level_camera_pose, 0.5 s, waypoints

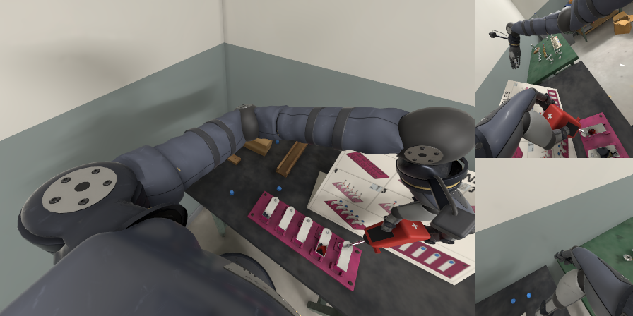R 827 331 38, -25 73 63, 97 17 18, 96, tips 15 -12 123, 21 106 124, 4 106 125, -13 107 122, -28 104 102. L 333 337 84, 0 100 -2, -91 1 42, 35, tips 26 -21 124, 22 -73 125, 6 -67 124, -10 -43 56, -22 -42 51. Base. Head 35 52. Camera 1459, 0 79 61, 100 0 0
R707583259475573563597517518096t500500500i500500500m500500500r500500500l500500500 L583584271500600498409501542035t500500500i500500500m500500500r500500500l500500500 B500500500 E500500

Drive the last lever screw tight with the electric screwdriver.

L582583271500600498400501507021t479467488i501520495m500509496
